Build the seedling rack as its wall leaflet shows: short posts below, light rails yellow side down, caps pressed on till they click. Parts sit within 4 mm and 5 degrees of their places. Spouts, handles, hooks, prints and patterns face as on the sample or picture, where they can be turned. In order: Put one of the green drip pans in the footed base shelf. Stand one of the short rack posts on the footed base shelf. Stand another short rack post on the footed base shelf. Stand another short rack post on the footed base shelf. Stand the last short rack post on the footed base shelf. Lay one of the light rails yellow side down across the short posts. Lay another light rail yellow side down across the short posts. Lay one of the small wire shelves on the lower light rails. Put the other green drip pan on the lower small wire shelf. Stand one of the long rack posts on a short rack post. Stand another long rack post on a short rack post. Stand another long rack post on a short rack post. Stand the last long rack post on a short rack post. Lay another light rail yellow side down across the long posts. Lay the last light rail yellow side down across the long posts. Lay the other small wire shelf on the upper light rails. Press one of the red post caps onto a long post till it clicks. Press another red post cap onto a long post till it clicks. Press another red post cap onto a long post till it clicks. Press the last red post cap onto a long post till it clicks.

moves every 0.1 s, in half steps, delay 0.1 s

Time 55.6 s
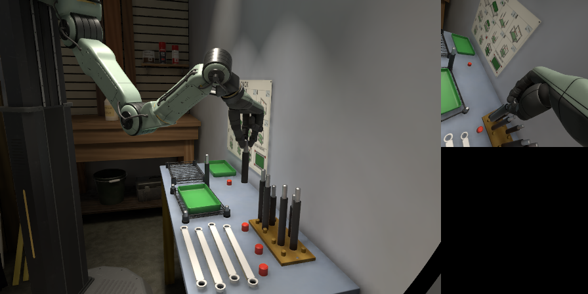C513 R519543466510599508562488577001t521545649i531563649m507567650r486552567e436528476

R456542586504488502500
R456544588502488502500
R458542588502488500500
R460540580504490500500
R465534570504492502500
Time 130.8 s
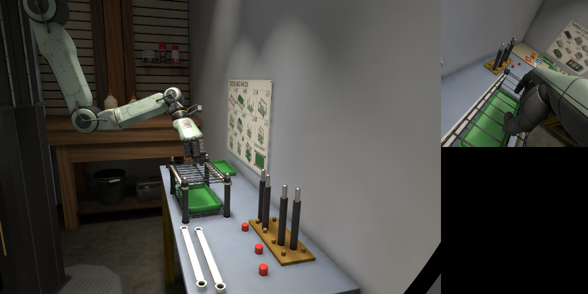C513 R479571509513599506541500409047t523515644i522603647m507558617r487548580e372536524

Rm502552521
Rt498492499m502531503
Rt499496499i502502500m501515499
hold
Rm500503500
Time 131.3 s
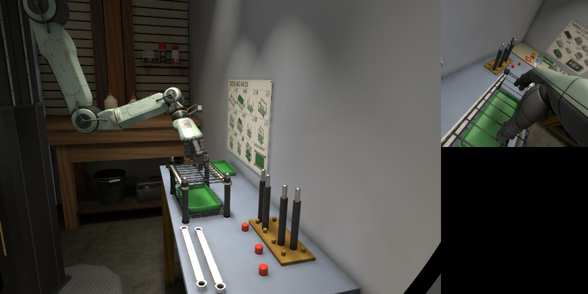C513 R479571509513599506541500409115t520489648i530625649m508623650r487548580e372536524

hold
hold
R501496514498494500500t500503501i500494501m500496500
R501490532498488500500t500507501i500491501m500492500
R501484556498480498500t500510501i500489500m500490500
R501480574496472498500t500511500i500490499m500489500
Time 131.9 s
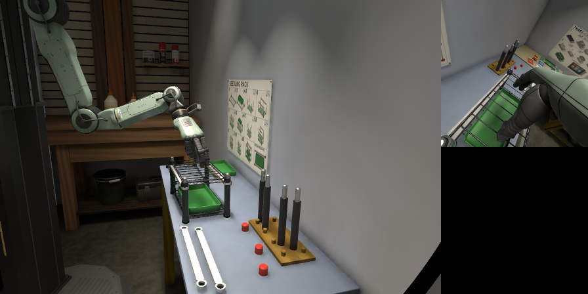C513 R479570513513599506545499411112t520490648i531619650m508622650r487548580e372536525

R502478586494468498500t500510500i500490500m500489500
R502480592496466498500t499510500i500490500m500489500
R504484594496464498500t500511500i500489500m500489500
R504486594496464496500t500511500i500489500m500489500
R504494594496464496500t500511500i500489500m500489500
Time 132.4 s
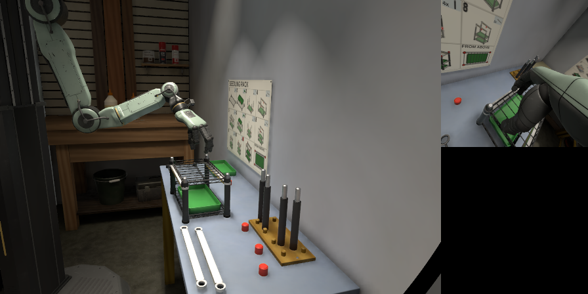C513 R480565536513599504570494428078t519507649i531603650m508605650r487548580e370537529

R504502594496464498500t500510500i500489500m500489500
R504510592496464498500t500510500i500489500m500489500
R504520590498464498500t500509500i500489500m500489500
R506530588498464498500t500509500i500489500m500489500
R506538588496466498500t500510500i500489500m500489500
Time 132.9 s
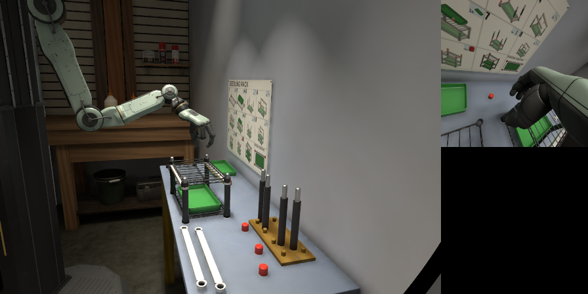C513 R481567564514599504591489459042t520523649i531584650m508586650r487548580e370536533

R506546588496464498500t500510500i500495500m500489500
R506550586498464496500t500511500i500495500m500495500
R506556586498464496500t500503500i500499500m500499500
R506560586498464498500t500503499i499495499m500498499r500500499
R508562584496464498500t500501500i500499500m500498500r500500501
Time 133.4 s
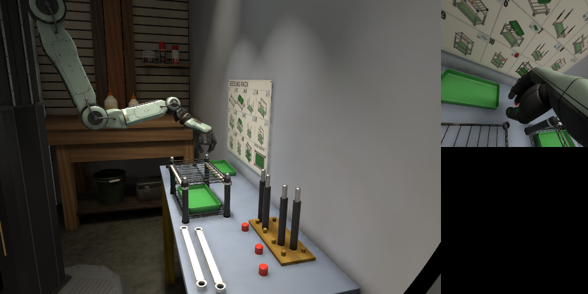C513 R483579586514599504598486489020t520536649i531575650m508575650r487548580e372535537

R508562584496466496500m500501500r500500501
R506558578498468496500t500505499i500499500m500499500r500500499
R505554568498470498500t500501500i500499500m500499500r500500499
R504540550500478498500t500502500m500499500
R503524532500486498500t500506499i499497499m500498499r500500499
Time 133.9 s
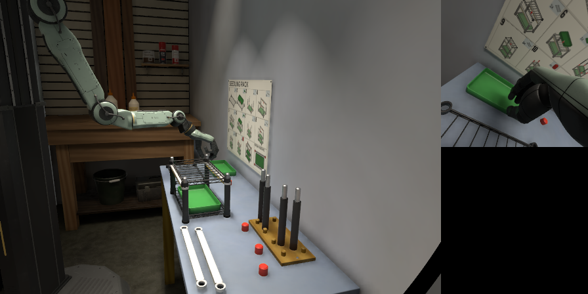C513 R485596609515599503596485523015t520539648i531572650m508573650r487548579e379531545

R503512514t500499500i500501500m500501500r500500501
Rt500499500i500501500m500500501
R500502498m500500501
hold
hold
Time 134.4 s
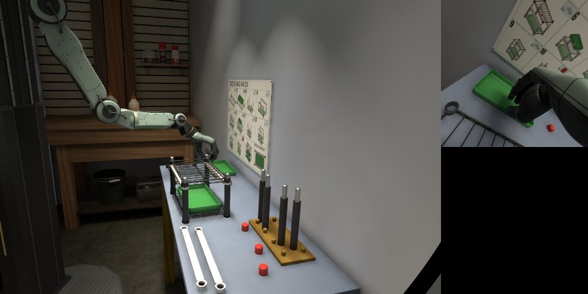C513 R485599612515599504595484527014t520539648i531573650m508573650r487548580e381530547

hold
R500512500
R500524500
R500534500
R502536500
R500532500
